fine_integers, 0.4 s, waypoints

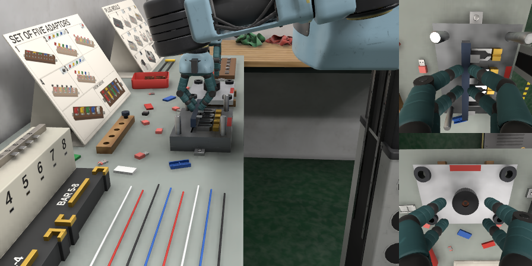R 322 -381 99, 0 0 -100, 1 100 0, 55, tips 19 -36 131, 19 35 131, -19 35 131, -19 -36 131. L 340 -119 75, 0 0 -100, -100 1 0, 5, tips 19 11 130, 19 -10 130, -19 -10 130, -19 11 130. Base. Camera 239 819 392, 10 -92 -39, -100 -10 -2
32237,-38084,9939,-121,-31373,-59,5486,1868,-3561,13090,1857,3545,13109,-1857,3530,13079,-1857,-3563,13086,34022,-11856,7522,-22117,22269,-9,504,1870,1084,13033,1857,-1040,13013,-1857,-1042,13008,-1857,1066,13019,0,0,0

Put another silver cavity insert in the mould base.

32232,-38079,9947,-122,-31374,-61,5522,1868,-3629,13065,1857,3616,13041,-1857,3568,13081,-1857,-3580,13062,33979,-11803,5784,-22123,22270,-20,0,1894,-1213,11834,1957,2658,10314,-1757,2761,10008,-1757,-2830,9919,1,-6,-2
